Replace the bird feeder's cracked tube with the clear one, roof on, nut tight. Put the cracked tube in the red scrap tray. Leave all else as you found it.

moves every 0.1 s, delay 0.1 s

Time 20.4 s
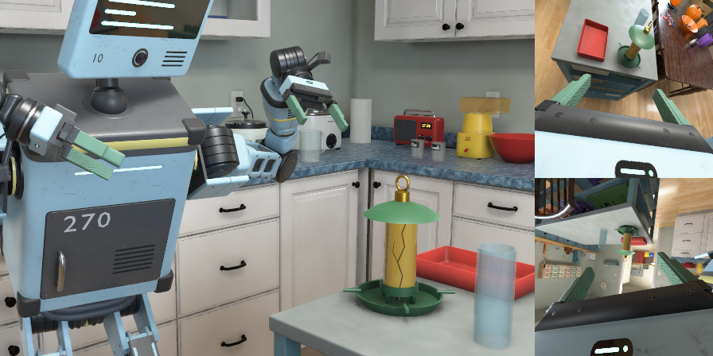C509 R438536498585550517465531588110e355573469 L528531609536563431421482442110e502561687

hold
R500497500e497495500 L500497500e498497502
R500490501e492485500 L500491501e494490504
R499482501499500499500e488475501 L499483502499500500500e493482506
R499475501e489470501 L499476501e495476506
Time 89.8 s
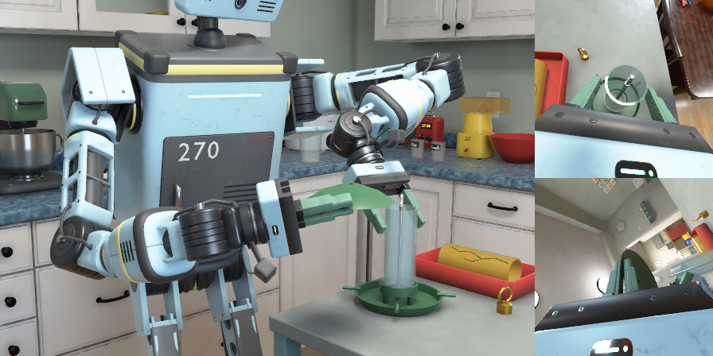C509 R528545484598479505517587546005e417577529 L556565534535569437413500451078e592500615

L510471532505487505460
L528479529508481508460
L541489523510476510474
L546497515511473512500e504496517
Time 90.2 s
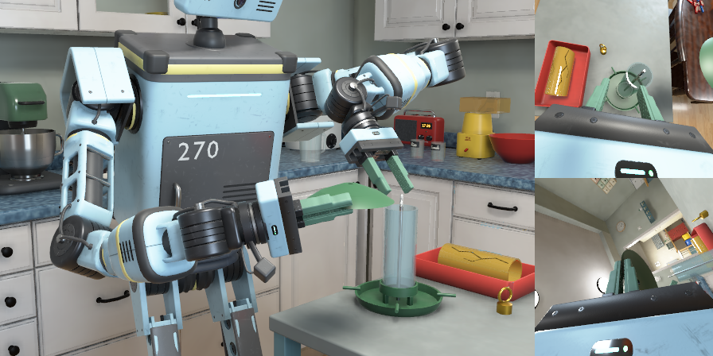C509 R528545484598479505517587546005e417577529 L562554547541577450425497434035e595495625

L544501507510472513500
L539503497508472513500
L534507487507473514500
R504500505 L530510477504473515500
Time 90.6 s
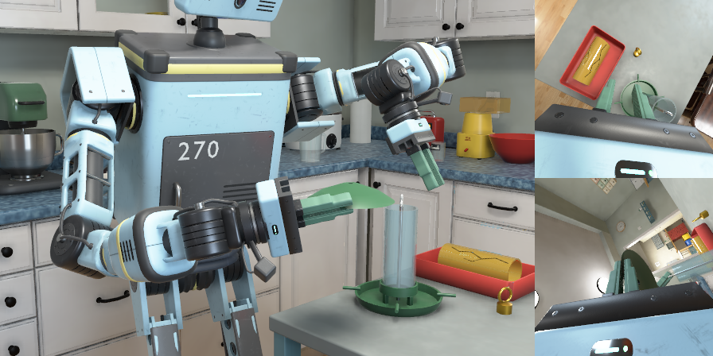C509 R528545484598479505517587546005e417577529 L580555548539590479459496409031e595496625

R511500513 L527513470502473516500
R519500523 L524515467501474516500e489510467
R524499530 L521514467501476515500
R526499533 L519514468501478513500
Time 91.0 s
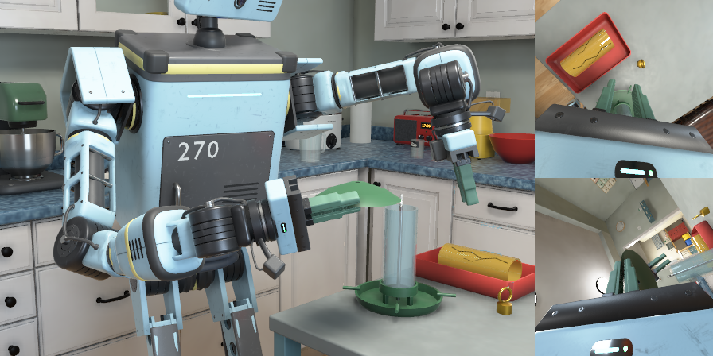C509 R534545491598479505517587546005e419578531 L592560535521598495500495400031e590501611

R526500532 L517517471500480511500
R524501531 L516520474500482510500
R524500531 L514524479500485509500
R525500531 L508534486500490506500
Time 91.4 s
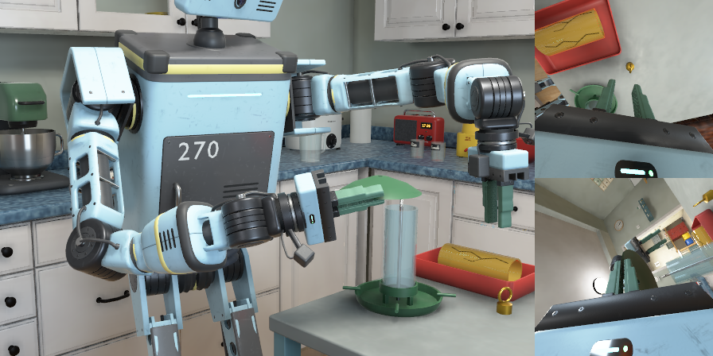C509 R545546506598479505517587546005e424579534 L600568523504600500530499404031e583510597

R524499530 L504539492500495502500
R518499523 L502533497500498500500
R511499514 L501520499
R504500507 L500510500
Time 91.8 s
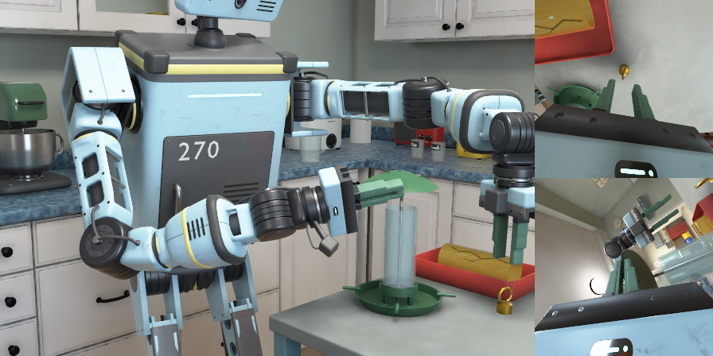C509 R554545517598479505516587546005e429578534 L602582521500600500537500407031e580518593

hold
hold
hold
hold
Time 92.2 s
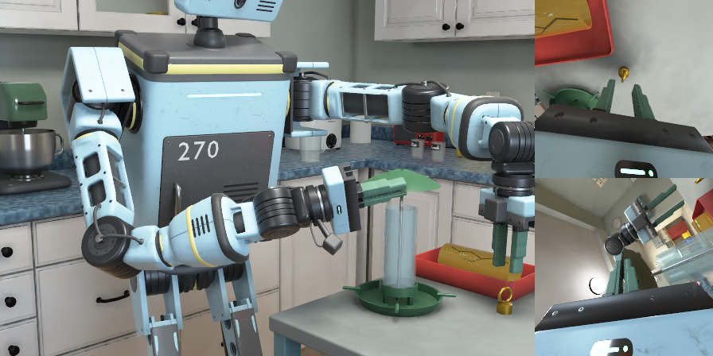C509 R555546518598479505516587546005e429578534 L602583520500600500536500407031e580519593

R501510500 L500510500e498502498
R501520500501500499500 L500520500e497507497
R501523500 L499526499
R501520500 L500526499
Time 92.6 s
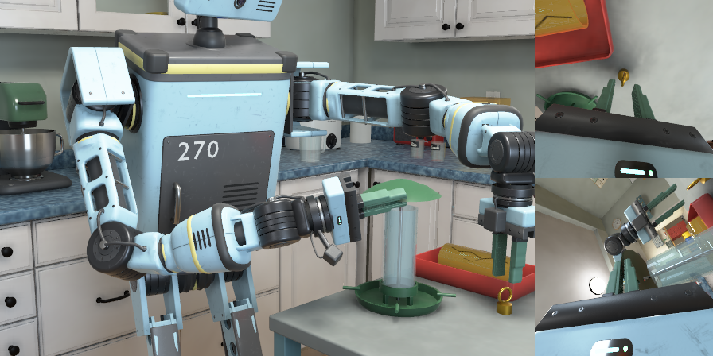C509 R555552518597478505517587547005e431583541 L602591520500600500536500407031e578522592

R500515500 L500522499
R499512500 L500517500
R500510500501500500500 L499509500
R500509500
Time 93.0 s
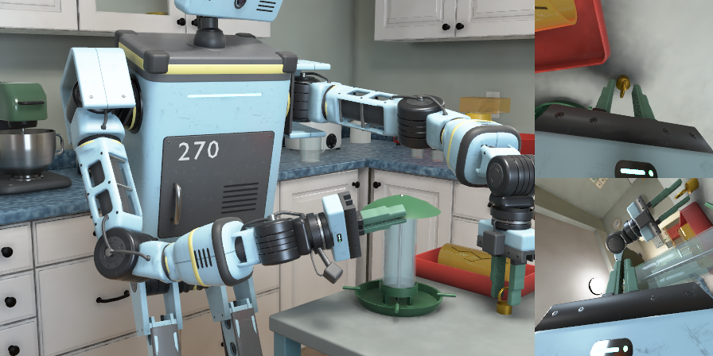C509 R555558518597478505517587547005e432586546 L602598520500600500536500407031e577526590

R500505500
R500502500
hold
L500500500500500500469
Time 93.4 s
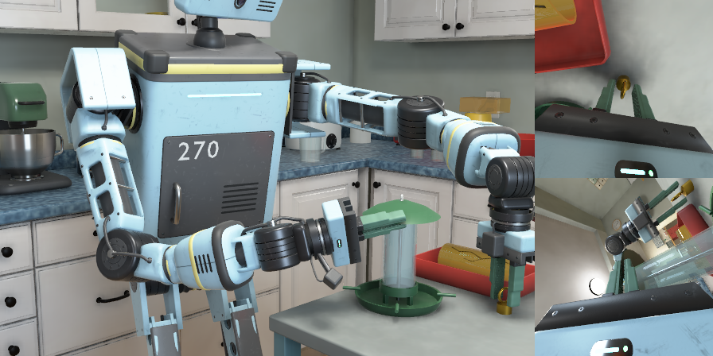C509 R555559518597477505518586548005e432586547 L602598520500600500536500407031e577526591

hold
hold
hold
hold
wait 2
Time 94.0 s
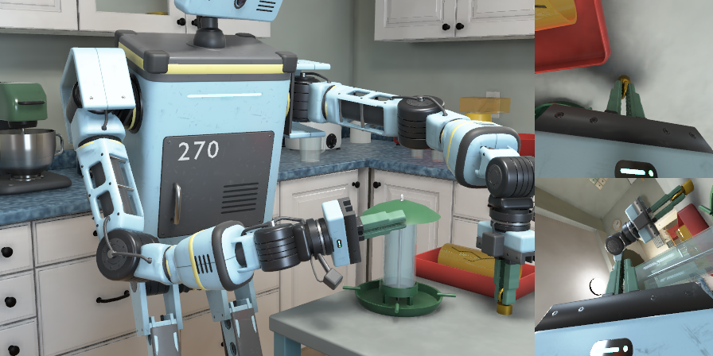C509 R555559518597477505518586548005e432586547 L602598520500600500536500407005e577526591

hold
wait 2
L500488500500497500500
L501473500500492500500
L501458499500481500500
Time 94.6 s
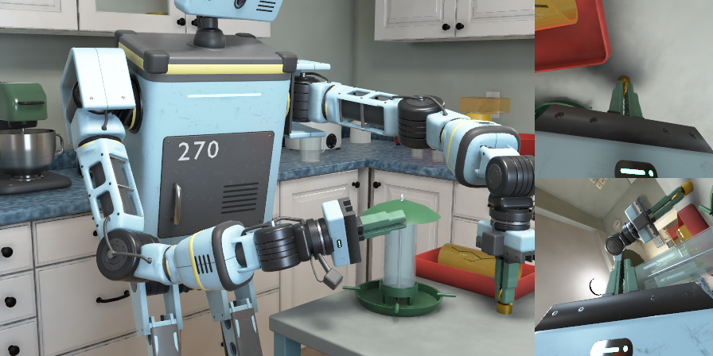C509 R555559518597477505518586548005e432586547 L602594520501600500539500408005e578523592

L500450500501470500500e504471504
L500443500501463500500e502467503
L500442500500461501500e500469502
L500442500500460501500e497471501
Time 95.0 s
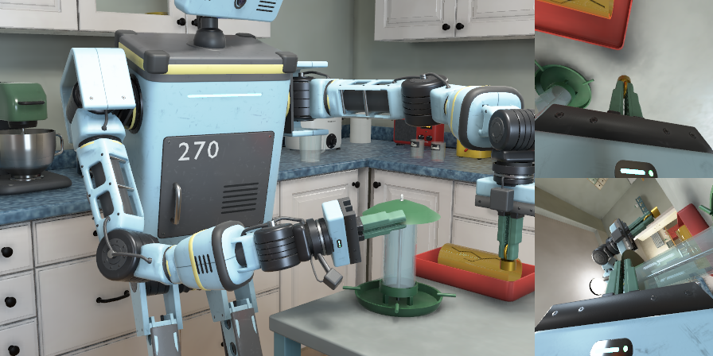C509 R555559518597477505518586548005e432586547 L602572520500600500577500436005e580510593

L499443501501459500500e494472499
L492450503501458500500e497474501
L485459504501457500500e499476506
L477472506501458500500e502478511
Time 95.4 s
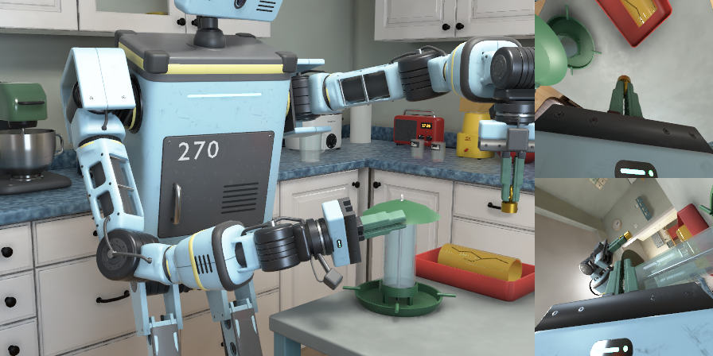C509 R555559518597477505518586548005e432586547 L599549521500600500600500494005e578498595

L470483508500460500500e506481514
L466489510500461500500e507484516
L463494512501461501500e505486514
L461496512501460501500e503487511
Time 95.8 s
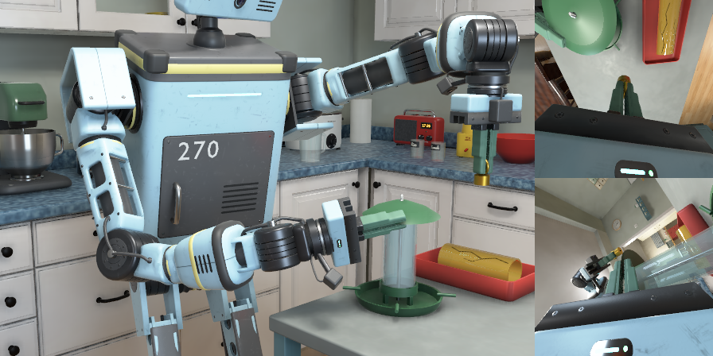C509 R555559518597478505518586547005e432586547 L586542525501600500586500552005e581491601

L459496511500459500500e501486509
L460496511500459500500e499486507
L462496511500461500500e497487505
L469497509500468500500e496488503
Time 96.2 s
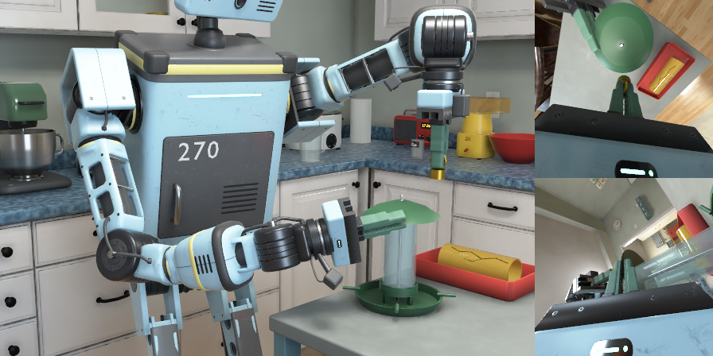C509 R555559518597477505518586548005e432586547 L568540529501600500540500591005e580485604

L479502506500477501500
L490507504501486501500
L498507501500494500500
R500501500499500501500 L502508500
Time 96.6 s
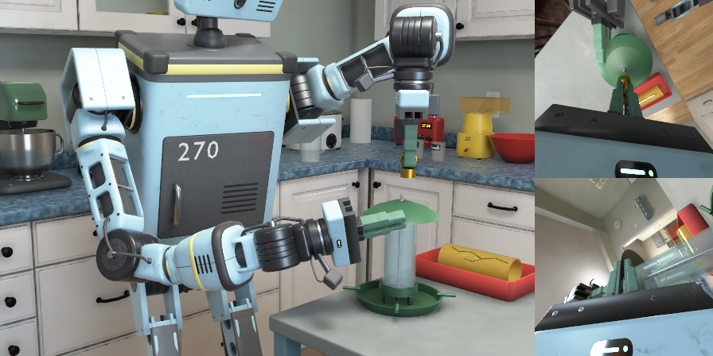C509 R555559518597477505518586548005e432586547 L560541532500600500511500599005e580483604

hold
hold
L500500499
hold
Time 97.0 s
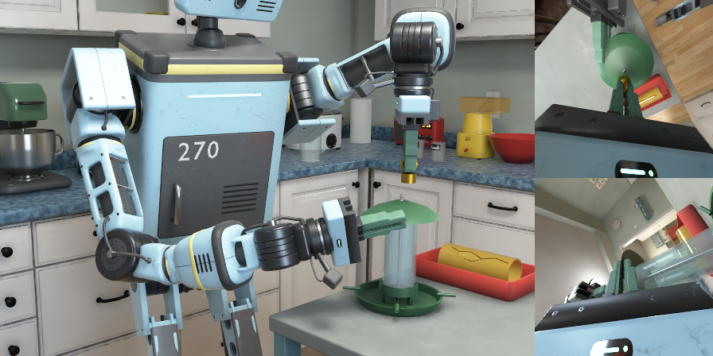C509 R555559518597478505517587547005e432586546 L561543532500600500511500599005e580484605

hold
hold
L497504501
L493507501
L493508500
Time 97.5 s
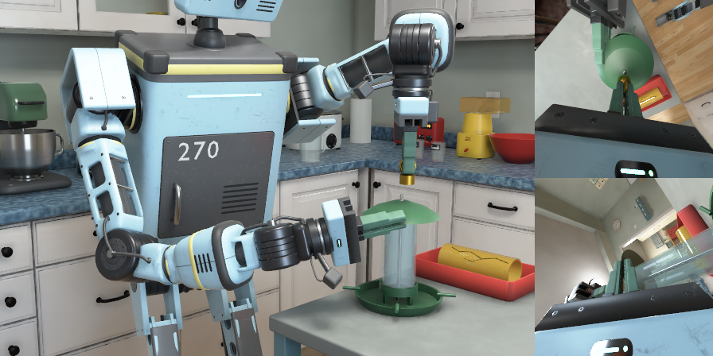C509 R555559518597478505517587547005e432586546 L559545532500600500511500599005e580485604

L496506500
L498505500
L500505500
L500503500
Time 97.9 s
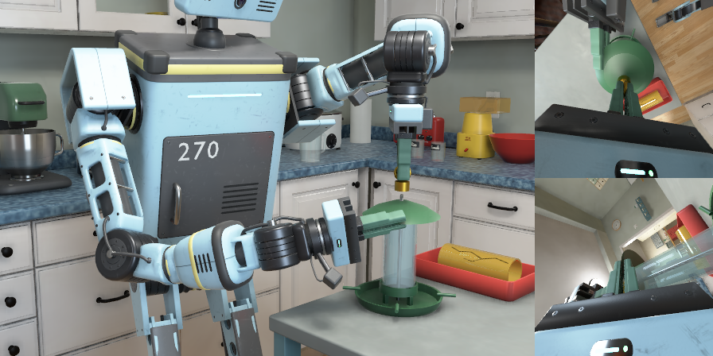C509 R555559518597478505517587547005e432586546 L558547532501600500511500599005e580486604

hold
hold
L500501500
L500502501
L500503501
